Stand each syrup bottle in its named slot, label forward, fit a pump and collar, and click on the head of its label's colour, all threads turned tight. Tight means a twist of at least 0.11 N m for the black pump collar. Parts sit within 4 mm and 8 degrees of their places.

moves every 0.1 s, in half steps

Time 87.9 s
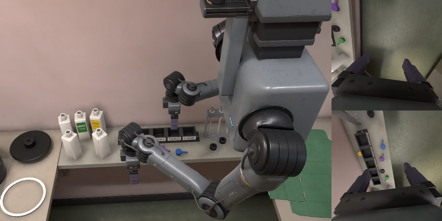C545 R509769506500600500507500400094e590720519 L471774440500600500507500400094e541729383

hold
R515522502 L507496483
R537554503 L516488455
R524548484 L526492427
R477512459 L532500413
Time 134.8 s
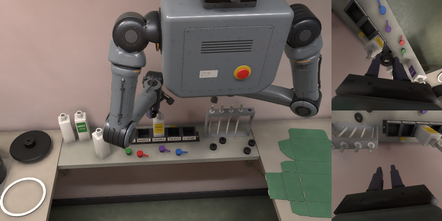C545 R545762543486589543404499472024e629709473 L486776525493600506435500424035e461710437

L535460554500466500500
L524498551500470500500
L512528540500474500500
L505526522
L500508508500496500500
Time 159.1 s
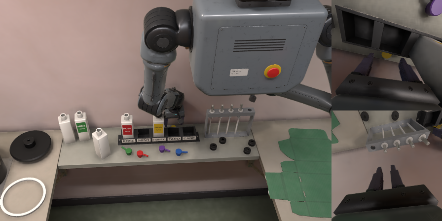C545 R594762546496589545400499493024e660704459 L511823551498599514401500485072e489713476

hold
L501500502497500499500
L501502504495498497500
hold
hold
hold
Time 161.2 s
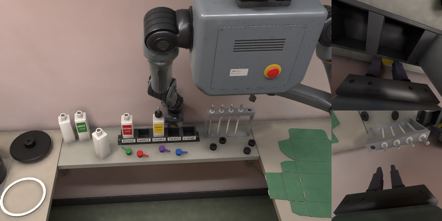C545 R594762546496589545400499493024e660704459 L510834554498599512401500484033e497709492

hold
hold
hold
L500500494497502499500
hold
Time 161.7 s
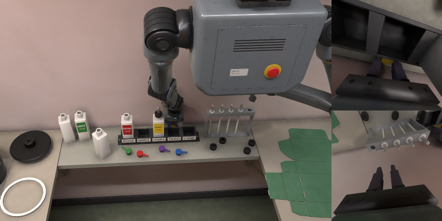C545 R594762546496589545400499493024e660704459 L511834554498599513401500484031e497709491

hold
L500502494497502499540
L502502493497502499540
L500502494497500499540
L500502494497500499540
L501500497498502501533
hold
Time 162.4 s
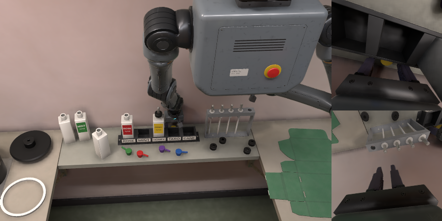C545 R594763546496589545400499493024e660704459 L511834553498599512401500484069e497709491

L500498500500500500500
hold
L499498498
L502476499
L501450496
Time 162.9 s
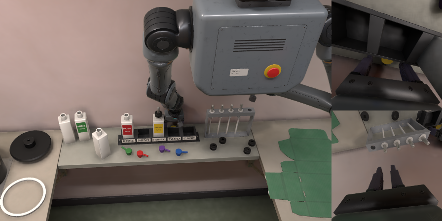C545 R594762546496589545400499493024e660704459 L511831553498599512401500484073e495710488

L499442490e455514436
L501462496
hold
L502500499
hold
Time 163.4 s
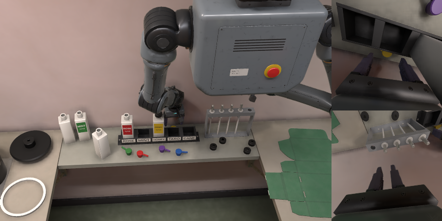C545 R594763546496589545400499493024e660704459 L511823552498599512401500484073e489712479

L502500499
L515500493491510499500
L528500489482518497500
L522500495487512498500
L508500498
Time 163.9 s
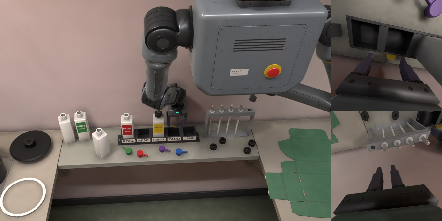C545 R594762546496589545400499493024e660703459 L515824550500600503400500493073e491711483

hold
hold
L501530504
L500556506
L500550506
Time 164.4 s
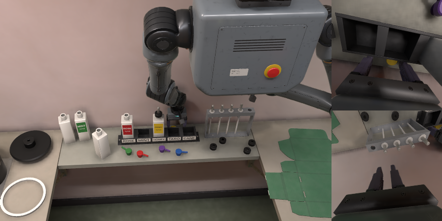C545 R594762546496589545400499493024e660704459 L515831551500600503400500493073e496709490

L499532503
L497518497500502500500
hold
hold
L500500500501500502460
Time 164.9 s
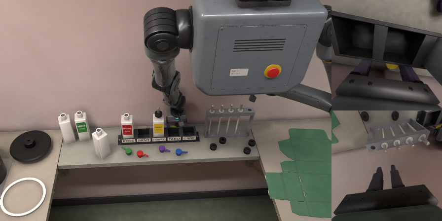C545 R594763546496589545400499493024e660704459 L515834551500600504400500494073e501706499

L500500500500500500460
L502500499500500500460
hold
hold
L500500500500500500460
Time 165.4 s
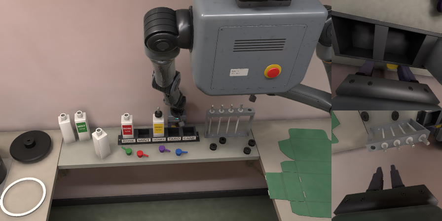C545 R594762546496589545400499493024e660704459 L515834551500600504400500494059e501706498

L500500500500500500490
L500500500500500500490
L500500500500500500490
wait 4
L501480502
L500458500
L496438495
L499422496
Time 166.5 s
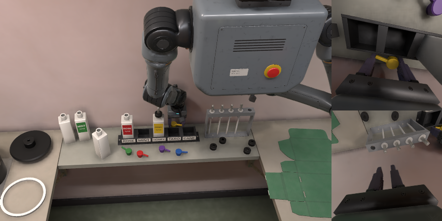C545 R594763546496589545400499493024e660704458 L515824551500600504400500494059e493711486

L497408497
L492398494
L487392491
L484392488
L481400485498506501500
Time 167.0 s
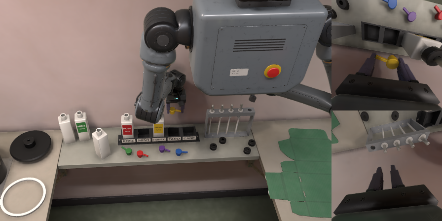C545 R594763546496589545400499493024e660704458 L512795549500600504400500494059e486713467

L478412482498518501500
L473422479500528500500
L468430476500536500500
L462438472498538501500
L454450466498538501500
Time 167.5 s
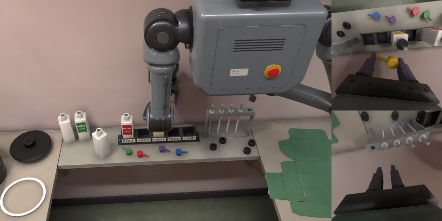C545 R594762546496589545400499493024e660704458 L503775542501600504403500524059e495714455

L452474460498536501500
L455504462498534501500
L467516475500524500500
L484510488500510500500
hold
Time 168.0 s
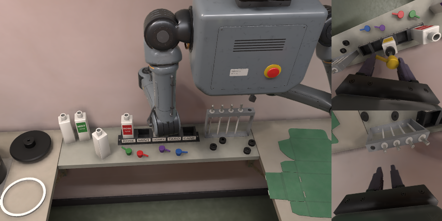C545 R594763546496589545400499493024e660704458 L495775535502600503410500544059e500714450

hold
hold
L503510501
L503520501
L500520500
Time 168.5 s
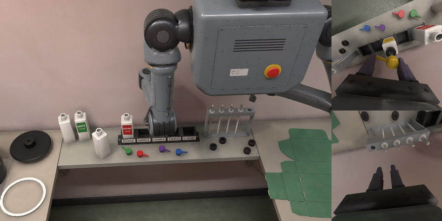C545 R594762546496589545400499493024e660704459 L495778535502600503410500544059e497714450

L502520499
L501520496e467500502
L500520492
L501526489
L500532487
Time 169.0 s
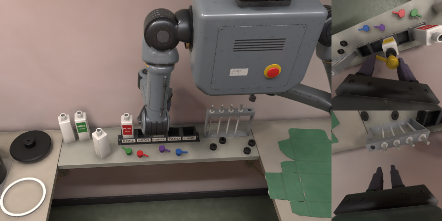C545 R594762546496589545400499493024e660703459 L495780535501600504410499544060e491713450

hold
L502530487497502499500
hold
hold
L500514494
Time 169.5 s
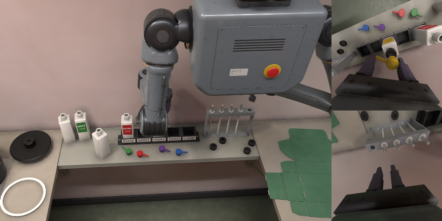C545 R594763546496589545400499493024e660704459 L495781535501600505410499544059e490713450

L500502500
L500494500
L501486502
hold
L500494500
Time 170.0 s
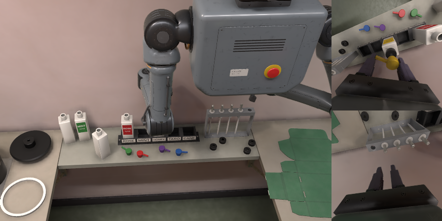C545 R594762546496589545400499493024e660704459 L496779535502600503410500544059e495714451

hold
hold
hold
L500508500
L500514500500500500516
L500510500
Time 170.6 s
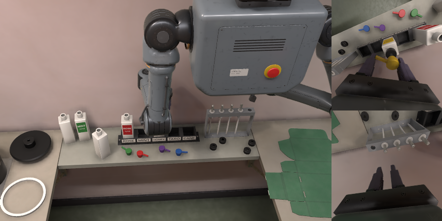C545 R594762546496589545400499493024e660704459 L495780535502600503410500544059e492714451

hold
hold
hold
hold
L500494500
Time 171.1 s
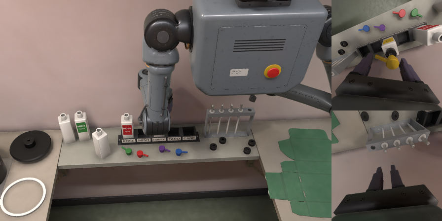C545 R594762546496589545400499493024e660704459 L495781535502600503410500544075e492714451

L500460500
L498434501498498501471
L489458504495494504500
L475494508493482504500
L477504507495446504500
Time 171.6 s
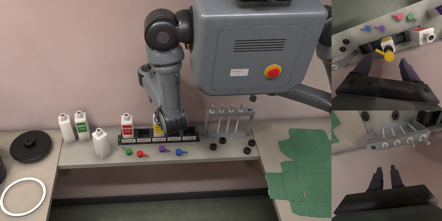C545 R594762546496589545400499493024e660704459 L493772536500600501408500538075e506714455

L494502502498410501500
L502502499500394500500
L500500500500392500500
L498498501503392501500
L502504499503400501500
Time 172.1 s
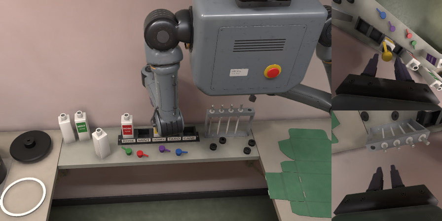C545 R594762546496589545400499493024e660704459 L492772537500600500416500446046e503713449

L499522498500438500500
L500536500500478500500
L500536500
L500526500
L500512500
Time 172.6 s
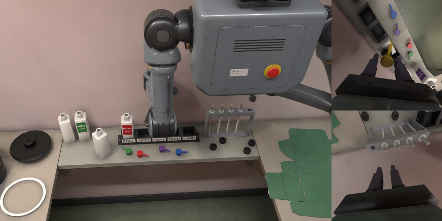C545 R594762546496589545400499493024e660704459 L492780536499600500434499425046e497713448

L500504500
hold
L500500500500500500460
L500500500500500500460
L500500500500500500460
hold
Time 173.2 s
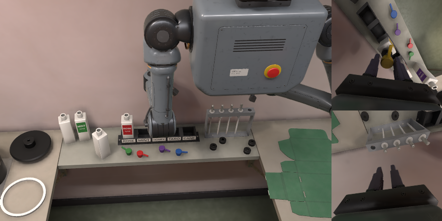C545 R594762546496589545400499493024e660704459 L492780536500600500434500425034e497713448

L500500500500500500460
hold
L500500500500508500500
L501500502500546500500
L501500502500586500500
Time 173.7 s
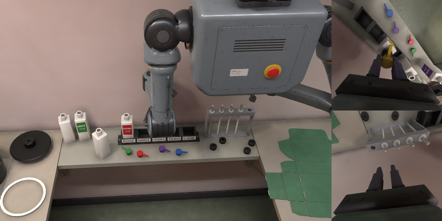C545 R594762546496589545400499493024e660704459 L492780537499600500418500443031e497713449

L500500500500602500500
L500500500499598498500
L498500501497562499500
Le497500511
L502500499500502500500
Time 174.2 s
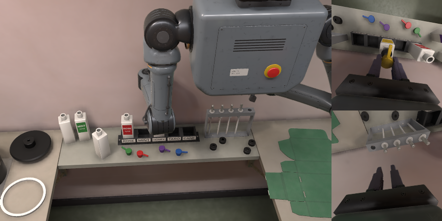C545 R594762546496589545400499493024e660703459 L492780536500600500400500497031e496714452

L500500500
hold
R501498497 L500500500500500500515
R511484482
R524468470
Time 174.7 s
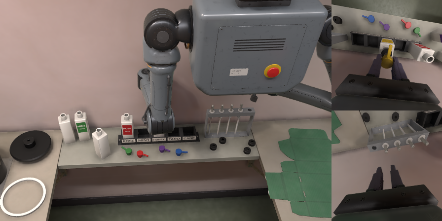C545 R596760543496589545400499493024e661702458 L492780536500600500400500497031e496714452

R545458476
R558452492
R562458504
R563466514
R562470518
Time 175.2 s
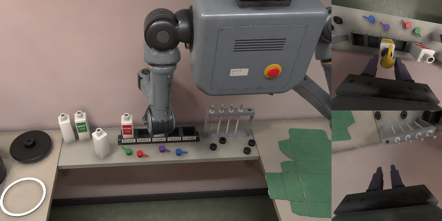C545 R612749543496589545400499493024e651701437 L492780536500600500400500497046e496714452

R563476520e337538475
R561480523e345538527
R555492523e374532552 L503474501
R543508518 L501438502500500500484
R531510513 L530434501503498501500
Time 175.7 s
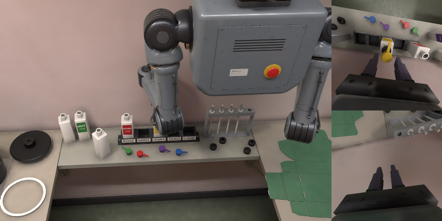C545 R626747548496589545400499493024e615709441 L493772537500600500400500497046e503714453

L570452503507498502500
L595474504509498501500
L607492507510500499500
L612500509510500499500
L611504508510498499500
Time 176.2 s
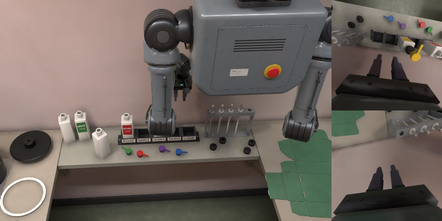C545 R626747549496589545400499493024e614710443 L520767538498600509400499496030e497714450

L611508506510498499500
R500502500 L611510506512498498500
L611512508512500498500
R500500500 L611516508510500499500
L609518508510498497500
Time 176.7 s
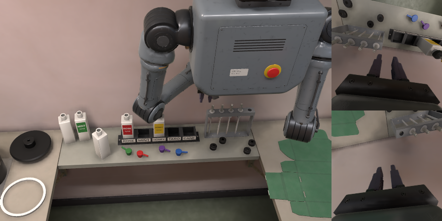C545 R626747549496589545400499493024e615710442 L550770540498598519400499494030e485713468

L609520506510498499500e524488591
L596526506508500500500e532486584
L576530508508500500500
L543524503
L517510501
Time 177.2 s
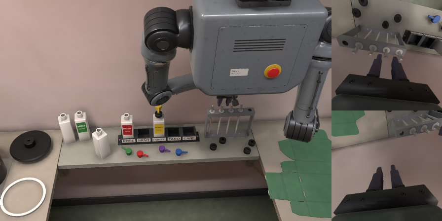C545 R626747549496589545400499493024e615710442 L570777541497597525400499493030e492710488

L504502501
hold
hold
L497518505
L496544514501500497500
L497552518
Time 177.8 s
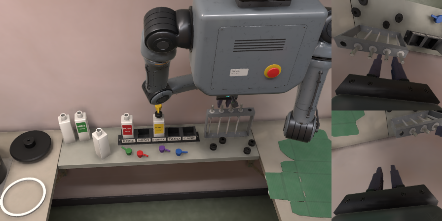C545 R626747549496589545400499493024e615710442 L570781542498597526400500494030e492709490

L498540513
L502524506500500500500
hold
hold
L500498500500500500470
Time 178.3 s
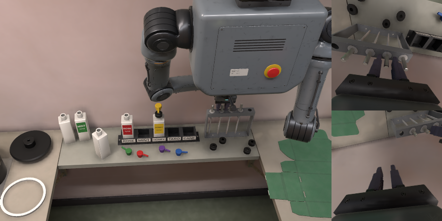C545 R626747549496589545400499493024e615710442 L569787544498597526400500493030e493709492

hold
hold
hold
hold
hold
hold
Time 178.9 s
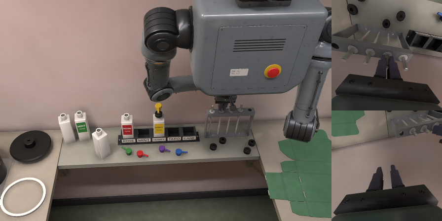C545 R626747549496589545400499493024e615710442 L569787544499597526400500493010e493709492

L500474500
L500432500
L500406500
L499400498
L499398498
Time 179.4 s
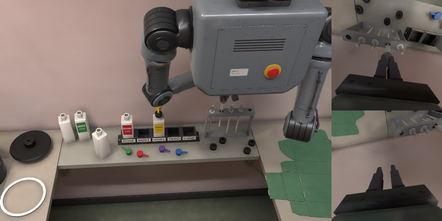C545 R626747549496589545400499493024e615710442 L570769544499597526400501493010e493711486

L498398501
L500400500
L500400500e549506470
L479422513500492500500e537504478
L444458536500478500500e508502491
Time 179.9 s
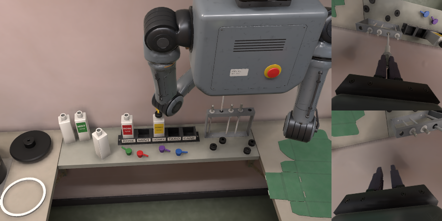C545 R627747549496589545400499493024e614710443 L568743545499597526400501491010e503713477

L416484539501470502500e483502493
L403494524501468502500
L398496508500466500500
L394496503500468500500
L394496497500468500500
